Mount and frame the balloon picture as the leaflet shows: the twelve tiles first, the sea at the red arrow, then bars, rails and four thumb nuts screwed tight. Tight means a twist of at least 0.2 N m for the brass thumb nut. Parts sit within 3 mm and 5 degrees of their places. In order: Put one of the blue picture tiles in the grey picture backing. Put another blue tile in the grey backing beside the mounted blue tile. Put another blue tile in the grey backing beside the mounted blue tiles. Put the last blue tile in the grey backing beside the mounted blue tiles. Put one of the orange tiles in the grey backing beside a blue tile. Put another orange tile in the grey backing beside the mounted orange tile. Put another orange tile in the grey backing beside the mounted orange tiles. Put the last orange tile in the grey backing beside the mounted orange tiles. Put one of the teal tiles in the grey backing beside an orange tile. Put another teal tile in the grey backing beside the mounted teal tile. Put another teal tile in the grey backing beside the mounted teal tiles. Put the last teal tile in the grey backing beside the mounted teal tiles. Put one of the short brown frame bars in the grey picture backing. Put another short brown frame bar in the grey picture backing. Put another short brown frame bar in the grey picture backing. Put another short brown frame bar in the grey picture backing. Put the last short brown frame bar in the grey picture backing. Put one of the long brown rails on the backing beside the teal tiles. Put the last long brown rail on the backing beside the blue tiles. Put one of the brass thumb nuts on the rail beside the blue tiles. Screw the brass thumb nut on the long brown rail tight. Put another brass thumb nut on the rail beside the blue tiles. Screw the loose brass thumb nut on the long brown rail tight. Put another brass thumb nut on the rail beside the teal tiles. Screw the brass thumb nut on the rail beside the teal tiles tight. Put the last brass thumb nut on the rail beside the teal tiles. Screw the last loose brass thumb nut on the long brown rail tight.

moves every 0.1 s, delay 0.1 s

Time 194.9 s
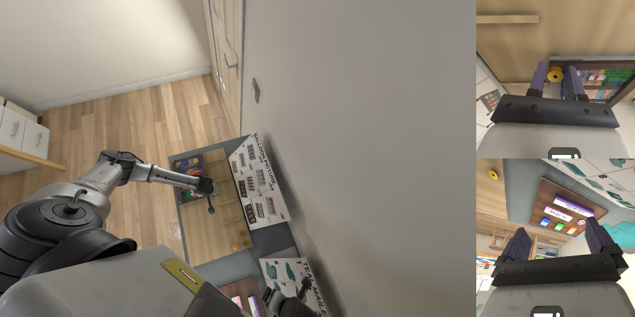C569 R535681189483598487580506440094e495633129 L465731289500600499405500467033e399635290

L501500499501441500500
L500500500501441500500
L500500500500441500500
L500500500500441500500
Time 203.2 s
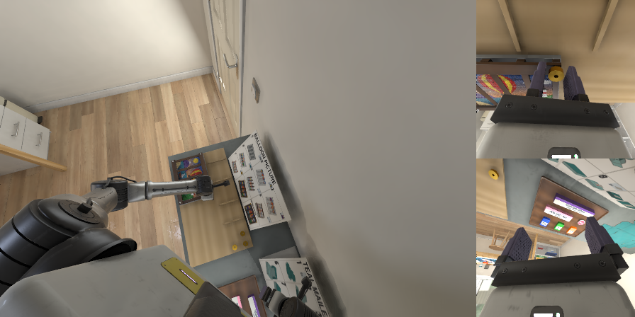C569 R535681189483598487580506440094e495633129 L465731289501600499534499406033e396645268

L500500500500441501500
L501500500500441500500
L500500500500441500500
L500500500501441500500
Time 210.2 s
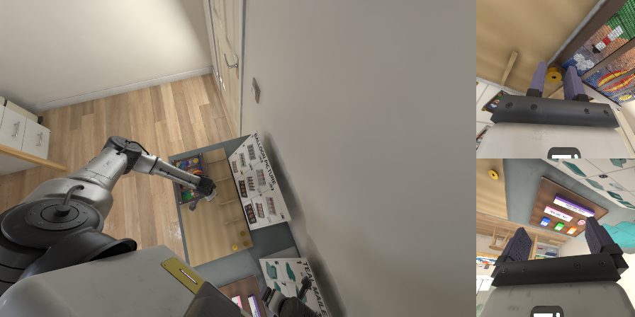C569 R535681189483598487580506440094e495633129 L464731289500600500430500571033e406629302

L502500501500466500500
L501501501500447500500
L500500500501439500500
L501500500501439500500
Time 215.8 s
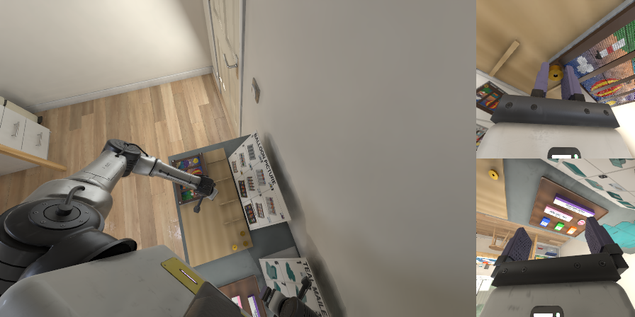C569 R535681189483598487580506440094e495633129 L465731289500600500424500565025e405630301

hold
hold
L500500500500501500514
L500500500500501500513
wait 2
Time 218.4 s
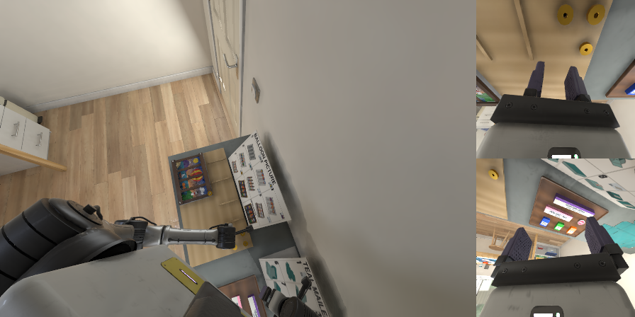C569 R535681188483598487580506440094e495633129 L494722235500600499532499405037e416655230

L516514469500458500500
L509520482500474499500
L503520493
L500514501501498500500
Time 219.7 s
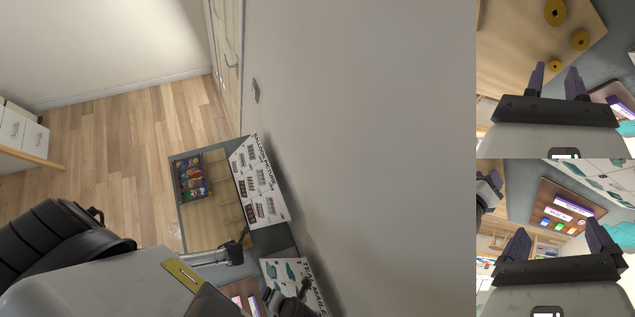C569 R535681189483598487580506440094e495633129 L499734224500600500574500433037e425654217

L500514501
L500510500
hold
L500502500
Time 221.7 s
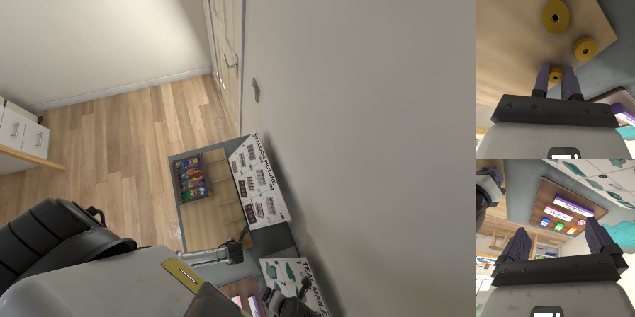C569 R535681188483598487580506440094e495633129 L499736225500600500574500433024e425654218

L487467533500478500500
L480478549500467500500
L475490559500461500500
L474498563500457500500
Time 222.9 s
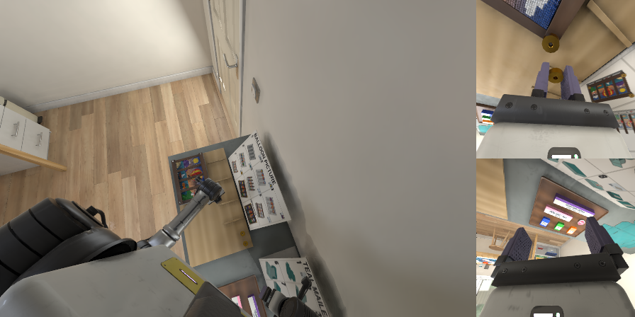C569 R535681188483598487580506440094e495633129 L471725290501600499567500574024e431657225

L475499563500458501500e522506538
L474499564500457501500e522504543
L474499563501458500500
L475500562501458500500
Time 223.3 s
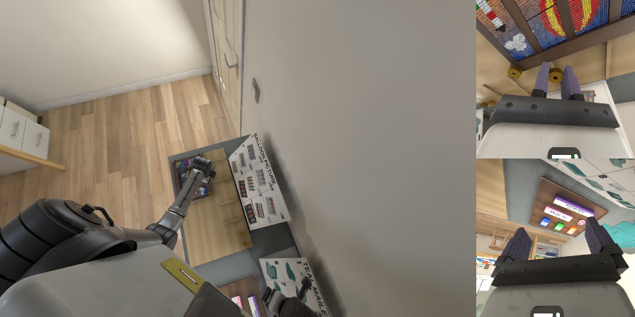C569 R535681189483598487580506440094e495633129 L460725316500600499513501599024e439658242

L475500561500459501500
L477500556500462501500
L481502548501468501500
L486506532501478501500
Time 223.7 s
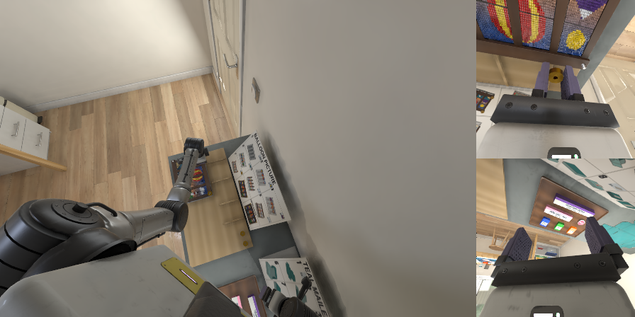C569 R535681189483598487580506440094e495633129 L449725339501600499457501591023e445656264

L492509519500487501500
L496507508
hold
L500500500501500500500
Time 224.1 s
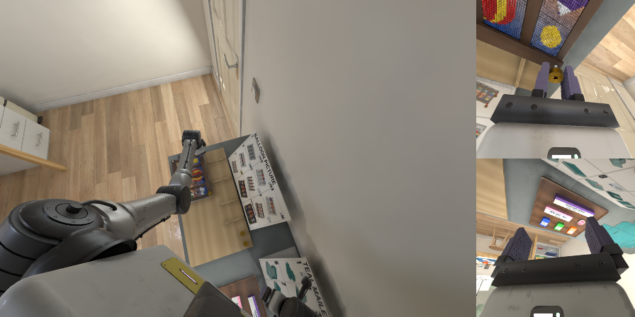C569 R535681189483598487580506440094e495633129 L446728347500600499443501582024e446654270

hold
hold
hold
L500501500
L500502500
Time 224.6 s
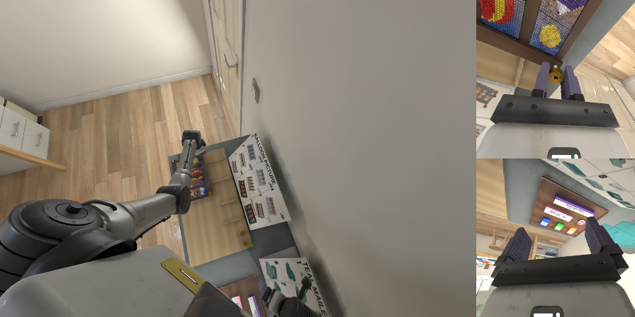C569 R535681189483598487580506440094e495633129 L446728347500600500443500582024e446654270

L500504500
L500505500
L500506500
L500505500
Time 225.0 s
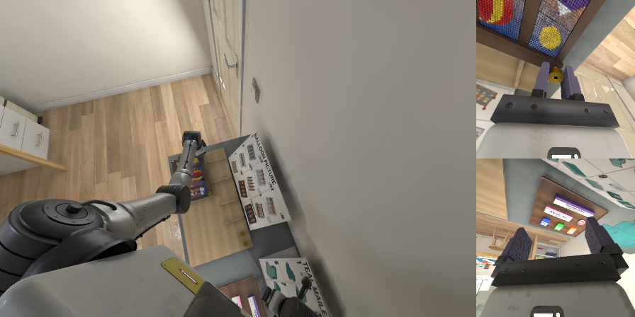C569 R535681188483598487580506440094e495633129 L446730346500600500443500582024e446654271

L500503500
L500500500
hold
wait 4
L500500500500524500500
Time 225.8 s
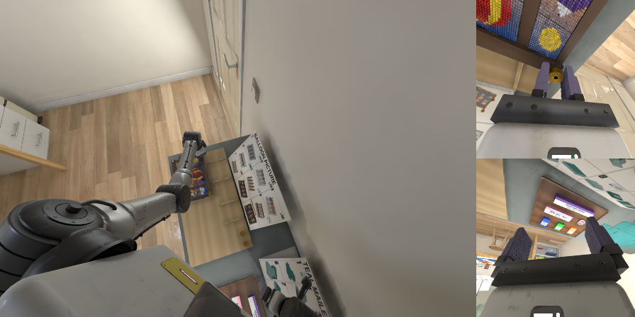C569 R535681189483598487580506440094e495633129 L446731346500600500443500582023e446654271

L500500501500547500500
L500500501500559500500
L500500500500559500500
L500500500500560500500
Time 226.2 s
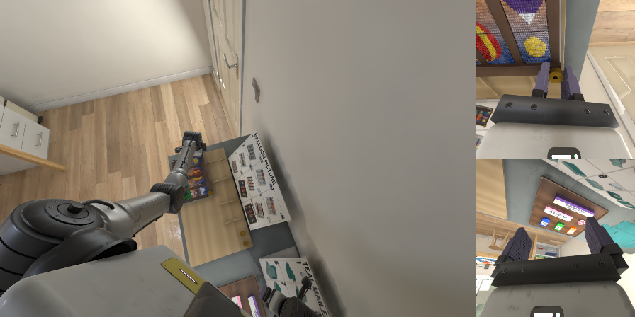C569 R535681188483598487580506440094e495633129 L446731347500600500513500599023e437654271

L500500500500560500500
L500500500500559500500
L500500500500559500500
L500500500500560500500
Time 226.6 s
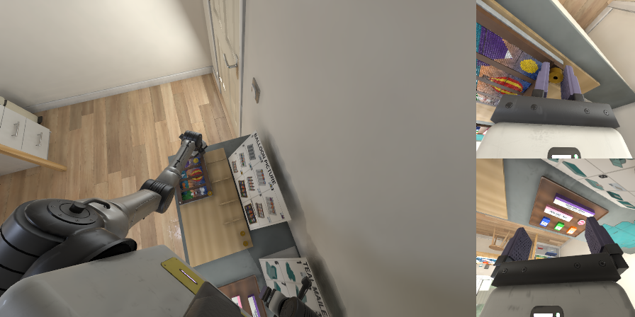C569 R535681189483598487580506440094e495633129 L446731347500600500583500556023e428652274

L500500500500560500500
L500500500499559500500
L500500500500559500500
L500500500500560500500
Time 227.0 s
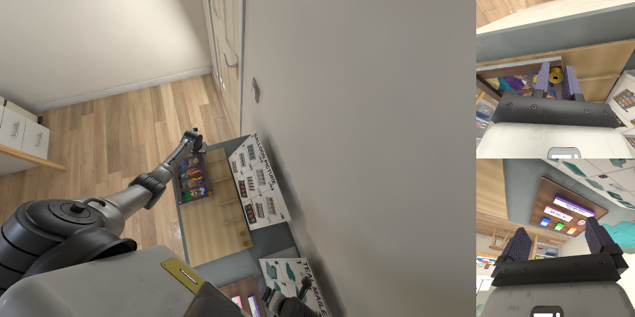C569 R535681189483598487580506440094e495633129 L447731347500600500597500476023e420650277

L500500500500560500500
L499500500500559500500
L499500500500559500500
L499500500500559500500
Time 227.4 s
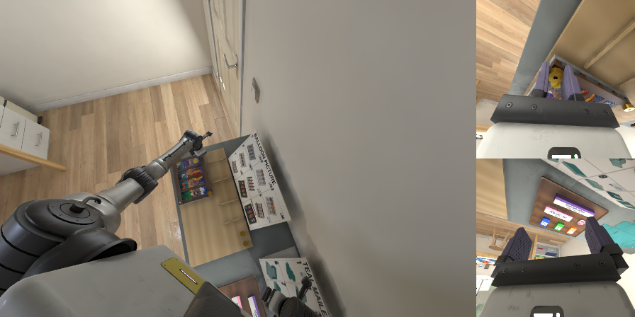C569 R535681189483598487580506440094e495633129 L447731346500600500546500411023e414646282

L499500500500559500500
L499500500500560500500
L499500500500560501500
L499500500500559500500
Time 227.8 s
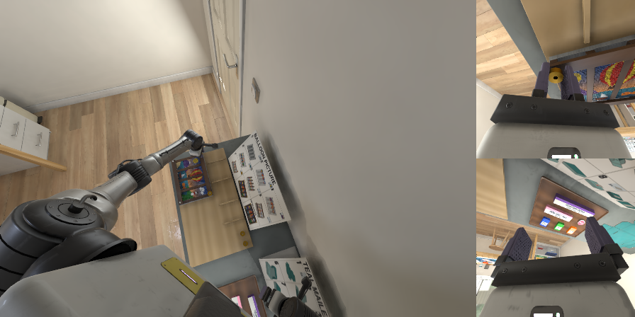C569 R535681189483598487580506440094e495633129 L447731346500600500464500407023e410642288

L499500501500559500500
L499500501500559500500
L499500501501559500500
L499500501501560500500
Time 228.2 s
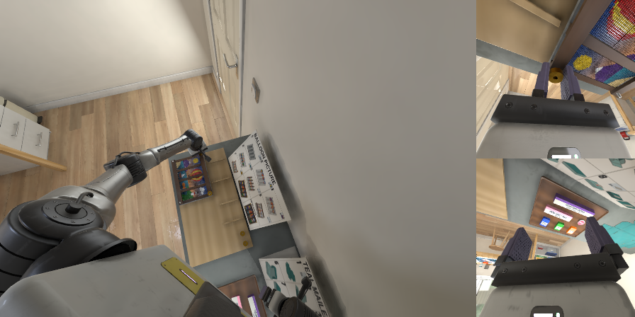C569 R535681189483598487580506440094e495633129 L447731346500600500406500465023e407638292

L499500501500556500500
L500500501500536500500
L500500501500514500500
hold
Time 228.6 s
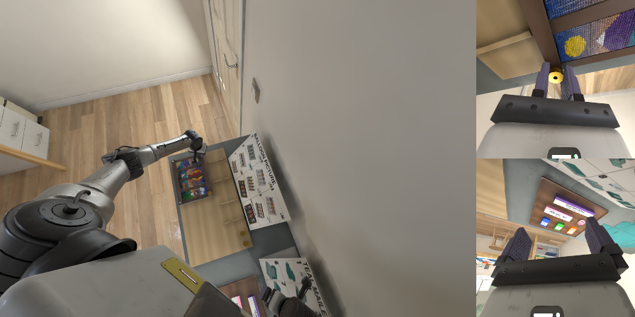C569 R535681188483598487580506440094e495633129 L447731346500600500402500518023e406635295

hold
L500500501500500500514
L500500501500500500510
hold
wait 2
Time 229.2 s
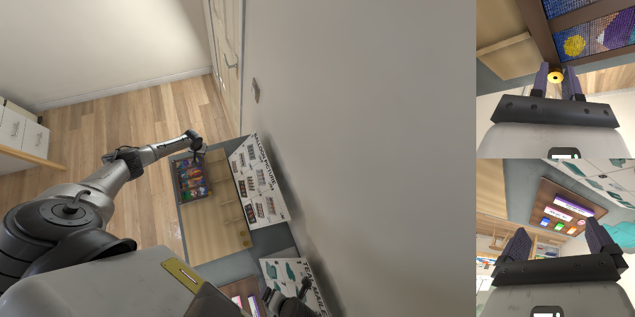C569 R535681189483598487580506440094e495633129 L446731347500600500402500518035e407635295

hold
L500500500500496500500
L500500500500477500500
L500500499500455500500
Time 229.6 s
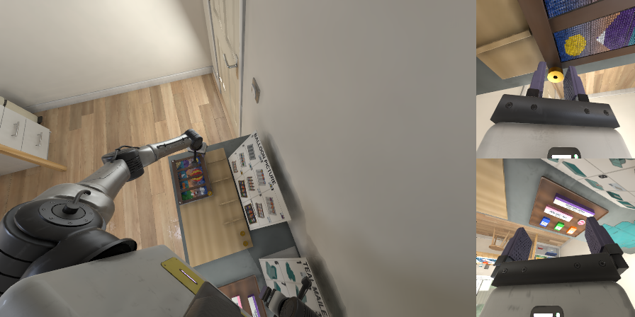C569 R535681189483598487580506440094e495633129 L446731347500600500400500505033e407636295

L500500499500443500500
L500501499500441500500
L500500500500441500500
L500500500500441501500
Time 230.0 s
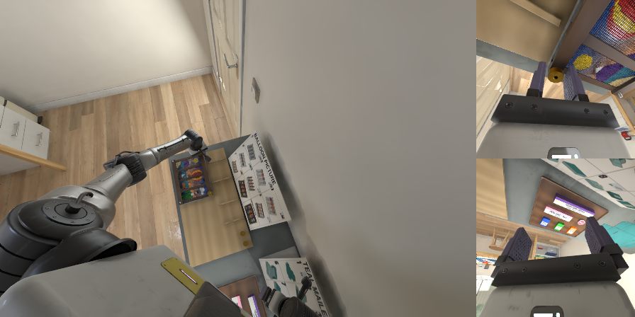C569 R535681189483598487580506440094e495633129 L446731346501600500428500430033e408639291

L500500500500441501500
L500500500500441500500
L500500500500440500500
L500500500500440500500e511512486
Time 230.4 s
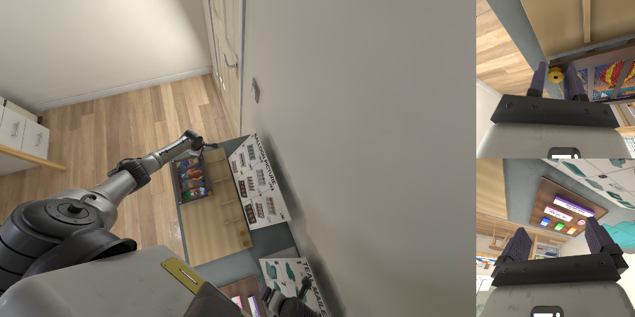C569 R535681188483598487580506440094e495633129 L446731347500600500505500400033e411643286

L501500500500441500500
L500500499500441500500
L500500500500441501500
L500500500500441501500
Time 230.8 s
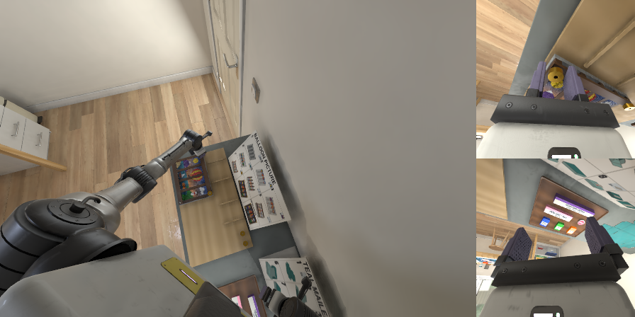C569 R535681189483598487580506440094e495633129 L446731346500600500578500437033e416647281

L501500500500440500500
L500500500500441500500
L500500500500441501500
L500500501500441501500
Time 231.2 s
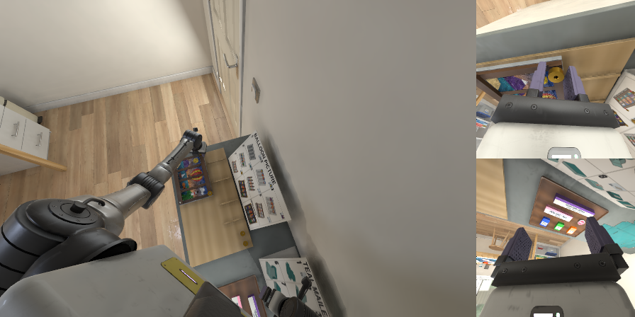C569 R535681189483598487580506440094e495633129 L446731346500600500599500516033e423651276

L501500500500441500500
L500500500500440500500
L500500500500440500500
L500500500500441501500
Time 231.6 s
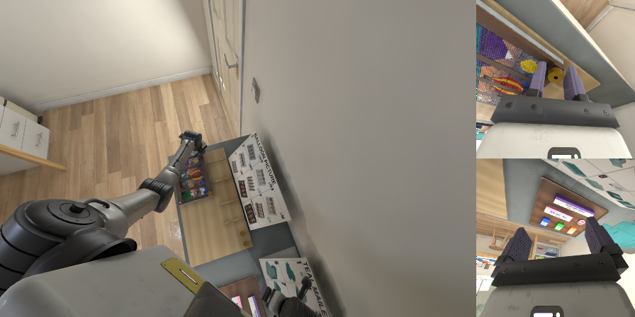C569 R535681188483598487580506440094e495633129 L446731347501600500553500585033e432653273

L500500500500441501500
L501500500500441501500
L501500500500441500500
L500500500500445500500
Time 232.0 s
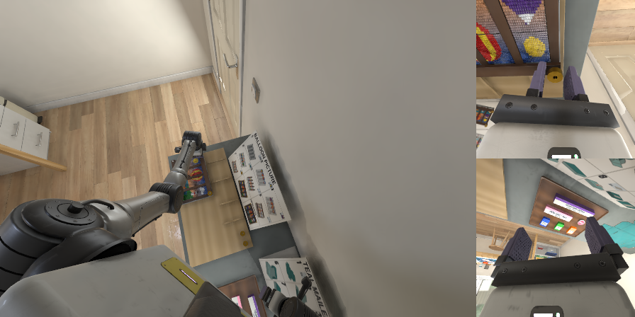C569 R535681189483598487580506440094e495633129 L446731347501600499472501596033e442654271

L500500500500464501500
L500500500500486501500
hold
hold
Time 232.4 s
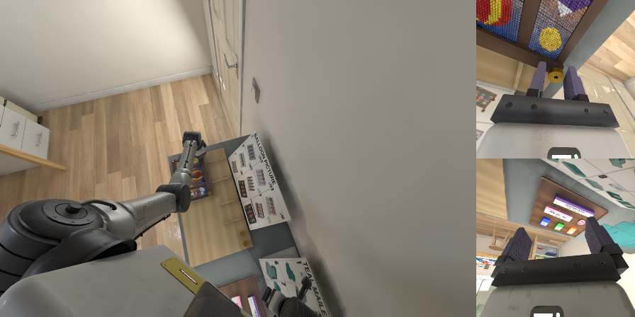C569 R535681188483598487580506440094e495633129 L446731346500600500443500582033e446653271

hold
L500500500500500500467
hold
hold
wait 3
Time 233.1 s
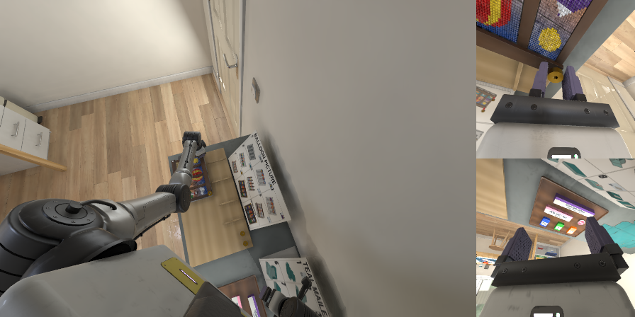C569 R535681189483598487580506440094e495633129 L446731346500600500443500582024e445653271

L500500500500504500500
L500500501500523500500
L500500501500545500500
L500500501501557500500
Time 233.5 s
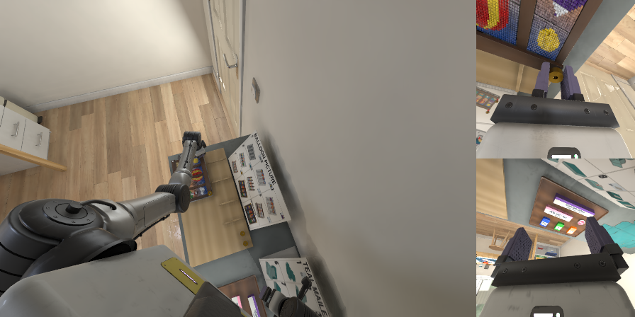C569 R535681188483598487580506440094e495633129 L446731346500600499461501592023e442654271

L500500500500560500500
L500500500500560500500
L500500500500559500500e473497505
L500500500500559500500
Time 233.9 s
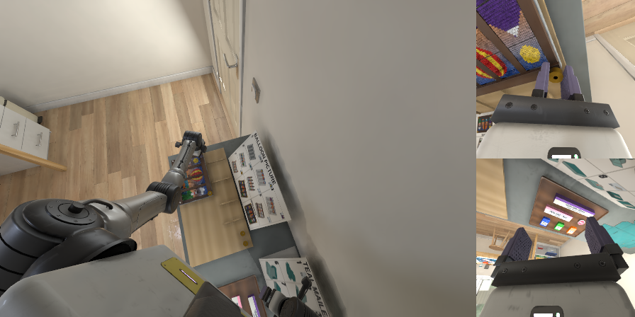C569 R535681189483598487580506440094e495633129 L446731347500600500543500590023e432653273

L500500500500559499500
L500500500500559500500
L500500500500560500500
L500500500500560500500
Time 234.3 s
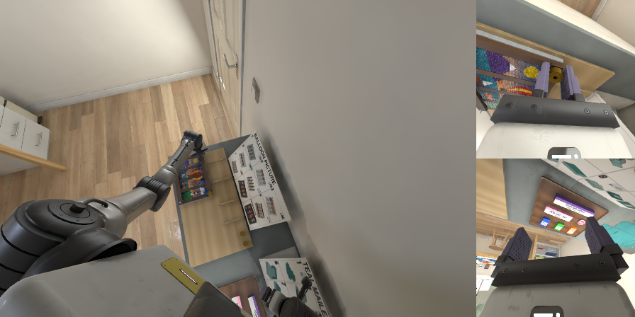C569 R535681189483598487580506440094e495633129 L446731347500600500596500528023e423651276

L500500500500560500500
L500500500500559500500
L500500500500559500500
L500500500500559500500
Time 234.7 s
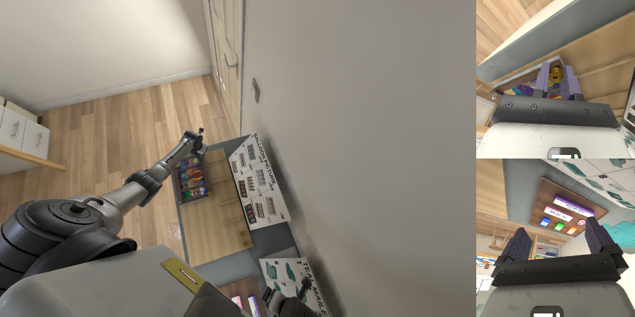C569 R535681189483598487580506440094e495633129 L447731347500600500584500446023e416648280

L499500500500560500500
L499500500500560500500
L499500500500560500500
L499500500500559500500
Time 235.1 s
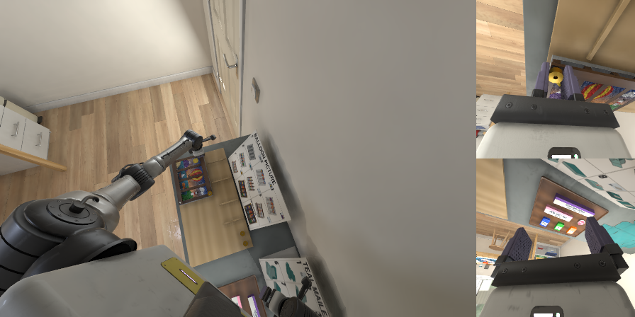C569 R535681189483598487580506440094e495633129 L447731346500600500515500401023e411643285

L499500500500559500500
L499500500500559500500
L499500501500560501500
L499500501500559500500
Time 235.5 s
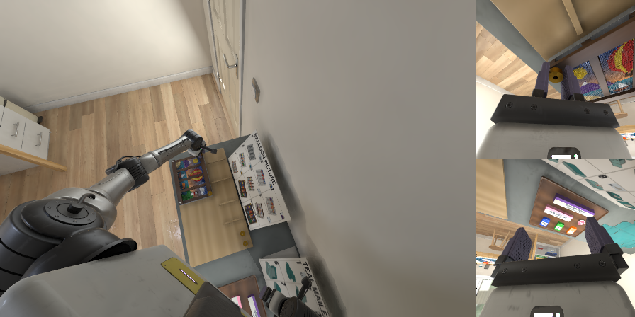C569 R535681189483598487580506440094e495633129 L447731346500600500437500423023e408639291

L499500501500559500500
L499500501500559500500
L499500501500556500500
L500500501501536500500
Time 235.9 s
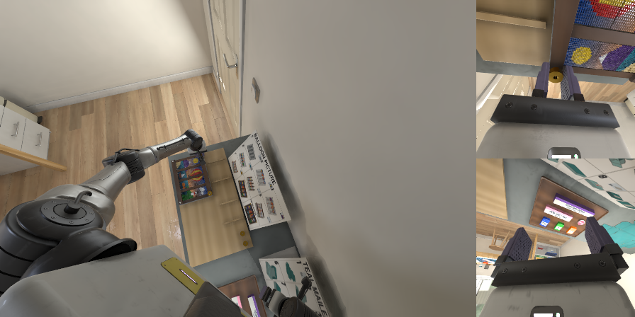C569 R535681188483598487580506440094e495633129 L447731346500600499400500496023e407636295

L500500501501515500500
hold
hold
L500500501500500500514
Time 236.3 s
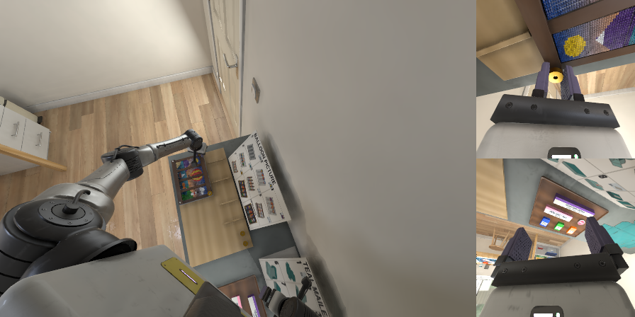C569 R535681188483598487580506440094e495633129 L447731346500600500402500518023e406635296

L500500501500500500510
hold
hold
L500500500500496500500
